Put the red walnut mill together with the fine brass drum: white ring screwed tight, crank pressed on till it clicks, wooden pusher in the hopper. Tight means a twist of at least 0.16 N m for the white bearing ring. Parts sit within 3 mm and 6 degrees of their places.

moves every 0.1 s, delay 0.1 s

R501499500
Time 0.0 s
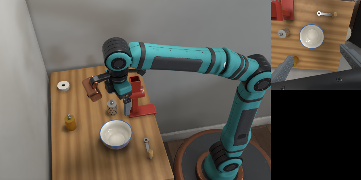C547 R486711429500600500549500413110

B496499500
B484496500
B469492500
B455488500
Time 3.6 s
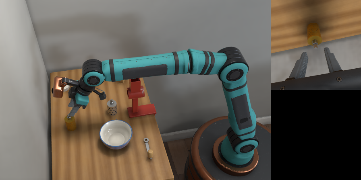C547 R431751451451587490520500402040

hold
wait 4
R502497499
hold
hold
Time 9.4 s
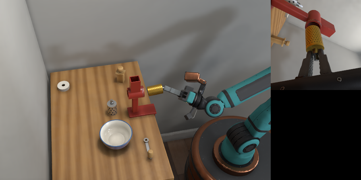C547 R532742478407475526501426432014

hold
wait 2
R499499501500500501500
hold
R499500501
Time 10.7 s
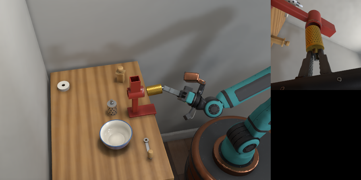C547 R532742479407474526501426432014

R491500497
R491500497
R492499498500501501500
R494499499
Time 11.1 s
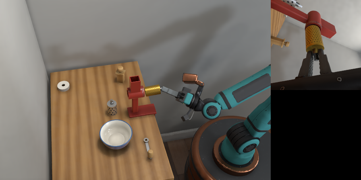C547 R529743478408473528501426433014

R496498499
R498497498
R498497498500499501500
R497498498
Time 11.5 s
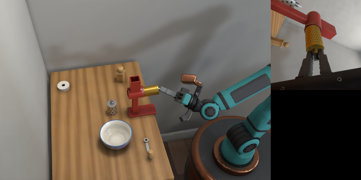C547 R528742477408473529501426433014

R494500499499497503500
R492502499499496503500
R491502499499496503500
R492502499
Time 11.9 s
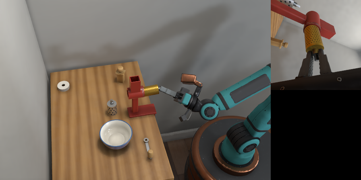C547 R528742477409471528504426433014

hold
hold
hold
R497500498
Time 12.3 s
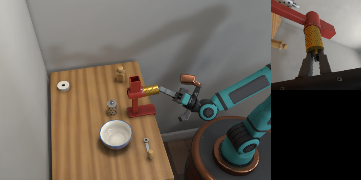C547 R527743478409469527506425434014

R500499498501500499500
R505499499501500498500
R510499500501501497500
R512499502500501497500
R513498502500502498500
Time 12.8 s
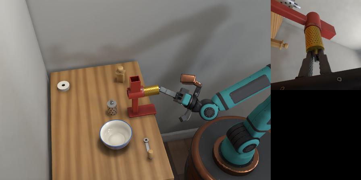C547 R528743477408471527504426433014

R508499502
hold
R502499501
hold
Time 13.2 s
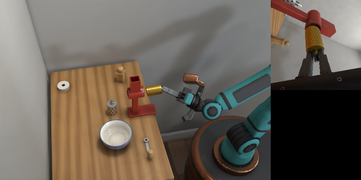C547 R531743478408472529502426433014

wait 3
R501499501
hold
hold
R498499500500501501500
R495499499499501502500
R492499499
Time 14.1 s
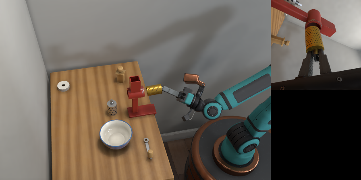C547 R530743478409472529502426433014

R492499499499501502500
R493499499
R494499499
R497498498
